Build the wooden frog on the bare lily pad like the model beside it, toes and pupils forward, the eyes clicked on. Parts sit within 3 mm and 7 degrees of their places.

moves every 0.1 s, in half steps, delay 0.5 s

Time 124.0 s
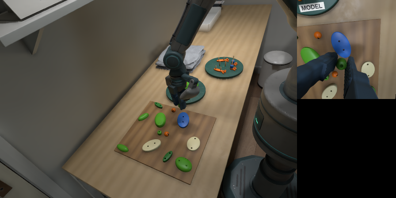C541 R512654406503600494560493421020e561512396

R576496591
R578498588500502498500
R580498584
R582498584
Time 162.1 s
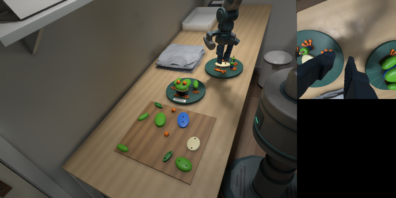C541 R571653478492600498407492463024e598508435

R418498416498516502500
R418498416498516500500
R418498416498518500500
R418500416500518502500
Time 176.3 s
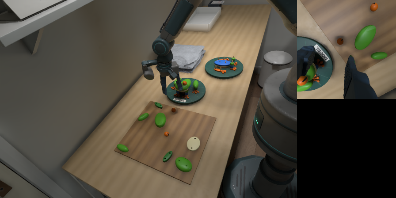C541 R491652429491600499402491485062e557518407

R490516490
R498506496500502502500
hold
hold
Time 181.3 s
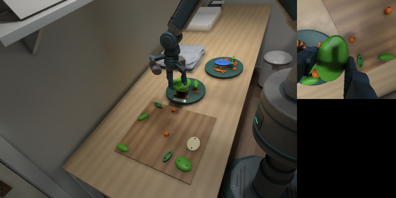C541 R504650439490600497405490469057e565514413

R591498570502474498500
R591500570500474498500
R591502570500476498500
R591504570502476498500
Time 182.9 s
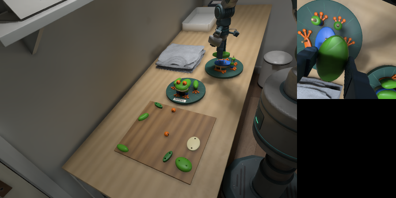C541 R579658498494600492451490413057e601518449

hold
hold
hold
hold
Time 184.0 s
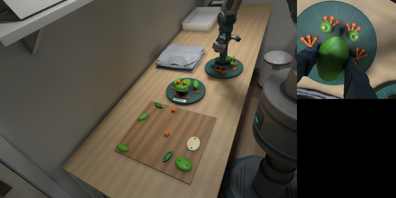C541 R583668502496600492456491410057e602525456

R502506498
R502508500500500498500
R500508498
R500508498
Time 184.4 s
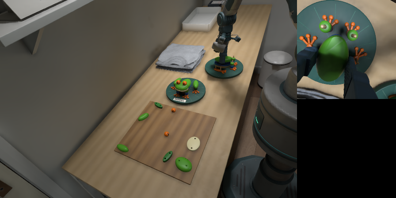C541 R583668501496600492456491410057e601525456

R502508498502500500500
R502508498
R502508498
hold
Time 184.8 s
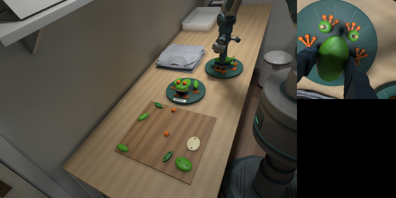C541 R583669502496600492456491410057e601526457

hold
R502502498500500500510
R502502498500500500505
hold
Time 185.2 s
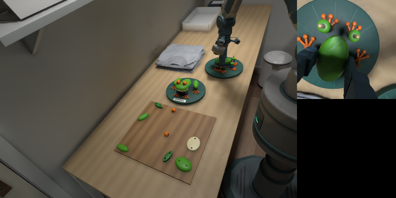C541 R583672502497600493456492410057e600527458

hold
hold
hold
hold
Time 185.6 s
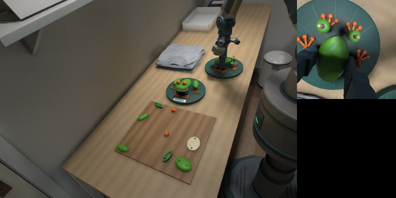C541 R583672502497600493456492410058e600528458

hold
R500494498
R500488496
R500474496
R500456494
R489434482
R476422465500502500500
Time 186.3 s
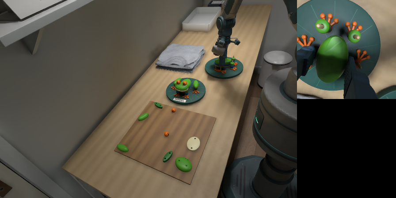C541 R583673501497600493456492410062e600528459

R459436440500504500500
R444458421498506500500
R438472411498506500500
R436476409
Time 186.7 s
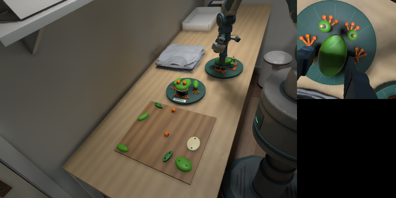C541 R583668501497600493456492410062e601525456

R438478409500504502500
R438480409500506502500
R438484407498506502500
R436488407498506502500
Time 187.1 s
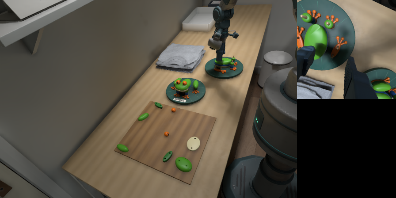C541 R573655488497600493453492412062e598514444

R436492407498506500500
R436494407498506500500
R436496407498506502500
R436498407500506502500
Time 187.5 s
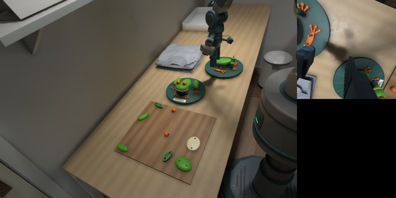C541 R560651469496600494450493414062e592508432

R435498405500504502500
R435500405498504502500
R436500407498506502500
R436502407498506502500
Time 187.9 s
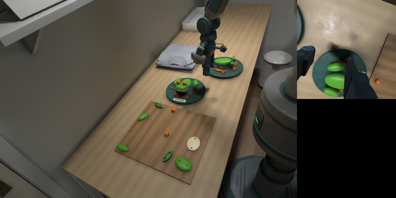C541 R546650450496600493447493416062e585505422

R436502407498506502500
R438506407498506502500
R438510407
R438516407500504502500
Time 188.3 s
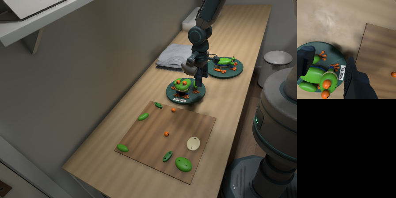C541 R533650431496600494444492418062e579505411

R438520409500506500500
R438524409498506502500
R438526409498506502500
R440526411498506502500
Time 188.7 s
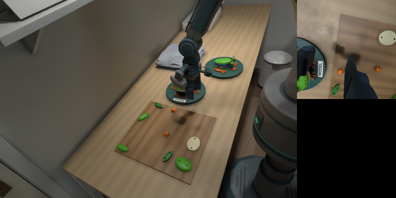C541 R520651412495600494440492420062e571506401

R440526411498506502500
R440526411498504502500
R440526409498504502500
R440526411498506502500
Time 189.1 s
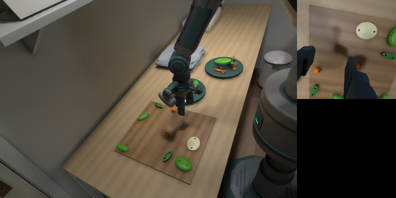C541 R507656393495600494437492423062e562511392

R444526415498506502500
R448524422498504502500
R461520442500504502500
R476516463
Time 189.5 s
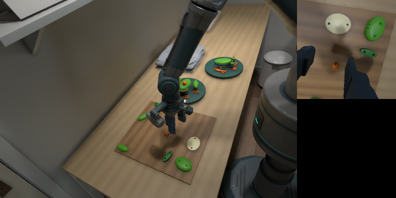C541 R494661374495600494434492425062e553518381

R489510482
R496504494
hold
hold
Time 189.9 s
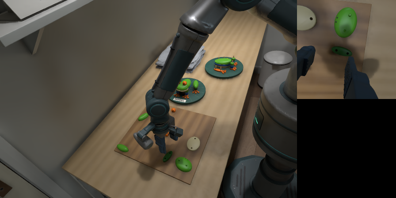C541 R482667356494600494432492428062e545527371

hold
hold
hold
R504496504
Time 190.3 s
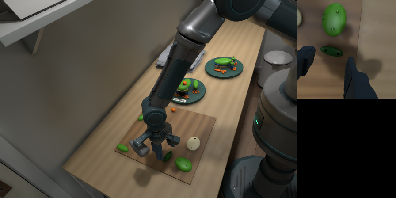C541 R480669353494600495431492428062e543531367

R504496506
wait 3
R504510500498500500504
R504522502
R504534502
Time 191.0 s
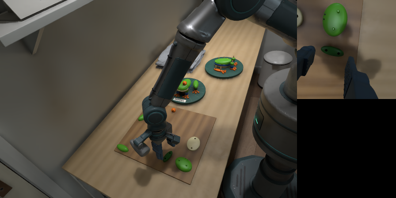C541 R480669353493600495431491428062e543531368

R504538502
R506536500
R504526500500502500500
R502520502
R502514502500500500500
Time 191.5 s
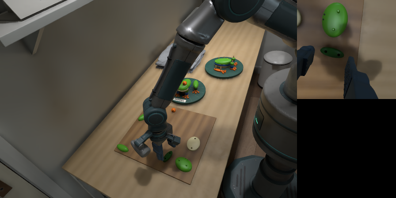C541 R480672353494600494431491428066e542533368

R502508502
hold
hold
hold
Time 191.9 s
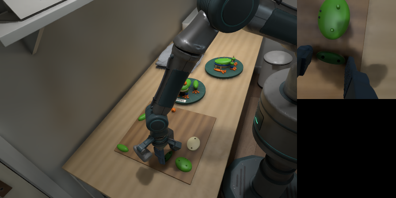C541 R480679353494600494431491429066e538538367

R502496500500500500488
hold
hold
hold
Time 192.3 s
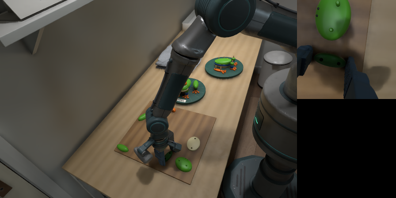C541 R480682353494600494431491429066e537539367

hold
hold
hold
hold
R504476504
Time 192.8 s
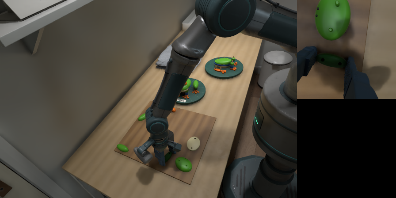C541 R480682353494600494431492429058e537539367

R508454510500502500500
R521438531500510500500
R537436558500520500500
R548446580500526500500
R556458591500528500500
R561468595500528498500
R561468597500528498500
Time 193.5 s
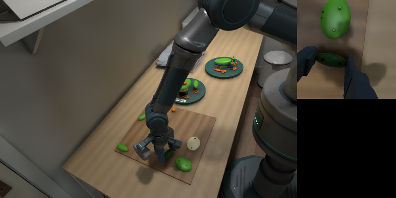C541 R481676354494600494430491429058e539536368

R561468597502528498500
R561468597502528500500
R561468597502528500500
R561470597502528498500
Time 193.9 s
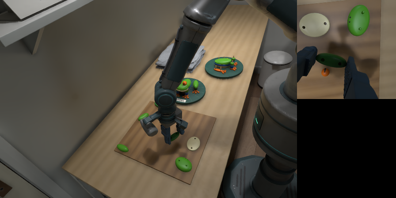C541 R491666371492600494418490444058e547524377

R561470597502528498500
R561470597502528498500
R561472599502528500500
R561476599502528500500
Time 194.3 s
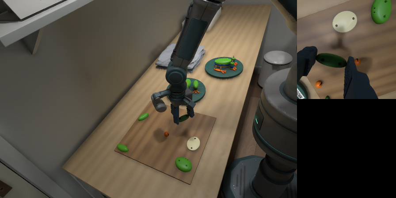C541 R504660391491600496408490462058e556515388

R563482599502528498500
R563484599502528498500
R561488599502528498500
R561492601502528498500
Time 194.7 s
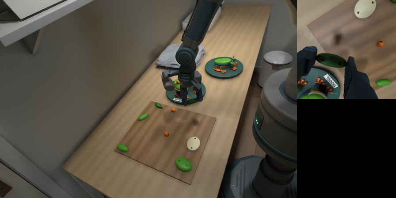C541 R516654412491600498402491481058e566509398

R561496601502528498500
R561498601502528500500
R563498599502528500500
R563500599502528498500
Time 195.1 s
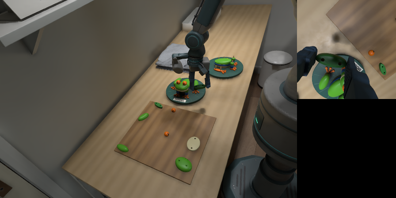C541 R529650432491600499400491501058e576505408

R563504599502528498500
R561508601502528498500
R561514599502528498500
R559518597502528498500
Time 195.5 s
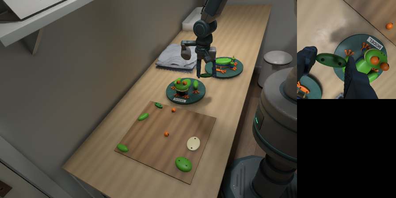C541 R541650453491600501403491522058e583505418

R559528595502528500500
R558536591502528500500
R554548584502528498500
R545556572502526498500
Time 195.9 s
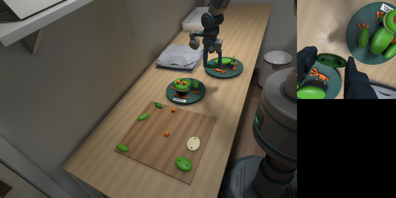C541 R554651474492600503409492541058e589507429

R528554547502518498500
R513542523502508500500
R504524506
R502510500502502500500
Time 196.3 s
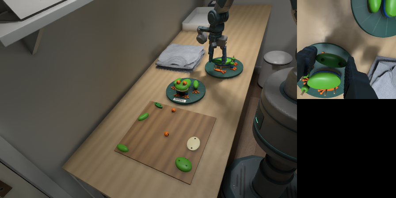C541 R566657494493600504419492559058e594514442

hold
hold
hold
hold
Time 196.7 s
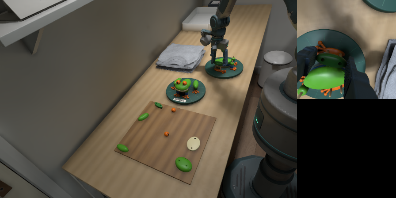C541 R571668503494600505426492567058e595523452

hold
R500498496
R500498494
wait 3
R502498498
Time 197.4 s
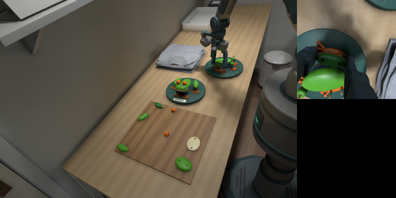C541 R571669503494600505427492568058e595524453

R502504498
R502508500
R500508500
R500508498
R502508496
R502510496
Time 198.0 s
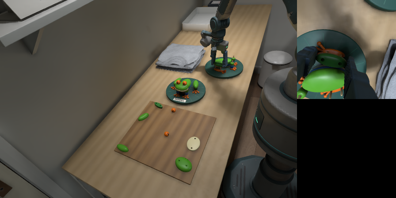C541 R571669503494600505427492568058e594524453

R502508498
R502508498
R502508498
R500510498
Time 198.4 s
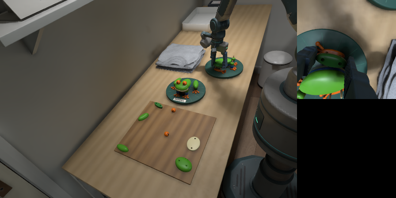C541 R571671503494600505427492568058e594526454

R500510498
R502508498
R502506498
R502504498
